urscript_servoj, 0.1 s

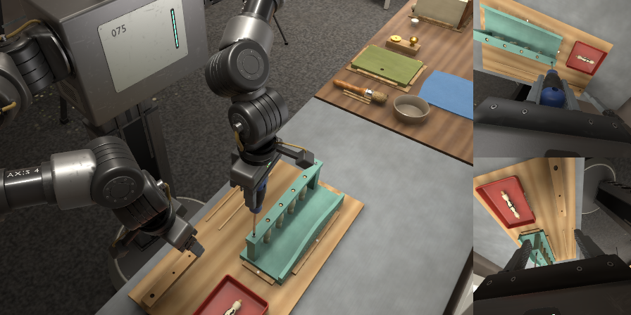R joints 103 44 -104 118 -65 13 69, 459 -209 204, -4 31 -95, -99 -13 0, 84. L joints 122 -16 -125 75 -54 41 18, 529 -66 275, 0 0 -100, 24 -97 0, 32. Torso joints 816. Base. Camera 860 -433 925, -49 47 -74, 71 71 -2
servoj([1.7891, 0.7709, -1.8109, 2.0655, -1.1268, 0.2190, 1.2031]) # right
rq_move(60) # right
servoj([2.1316, -0.2744, -2.1780, 1.3087, -0.9396, 0.7134, 0.3131]) # left
rq_move(182) # left
set_torso([0.816])
set_base([0.000, 0.000, 0.0000])

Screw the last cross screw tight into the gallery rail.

servoj([1.7890, 0.7710, -1.8111, 2.0624, -1.1269, 0.2208, 1.2003]) # right
servoj([2.1317, -0.2790, -2.1914, 1.3110, -0.9137, 0.7097, -0.1514]) # left
rq_move(255) # left
set_base([0.000, 0.000, 0.0001])
